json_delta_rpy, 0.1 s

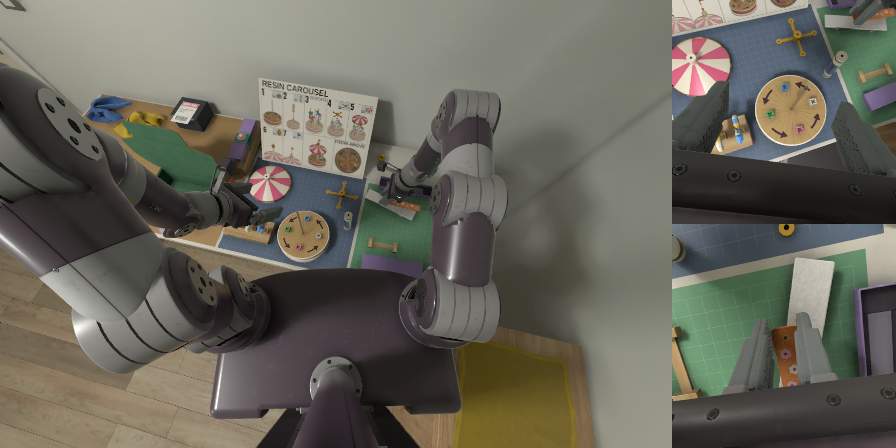R 477 -182 71, 9 33 -94, 97 -26 0, 23. L 331 174 323, 54 -42 -73, -64 -76 -3, 94. Base. Camera 3 -2 888, 42 -1 -91, -2 -100 0

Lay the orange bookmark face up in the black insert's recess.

{"right": {"position": {"x": 13.1, "y": -8.2, "z": -1.2}, "rotation": {"roll": 0.8, "pitch": 0.1, "yaw": 0.0}, "grip": 0.21}}
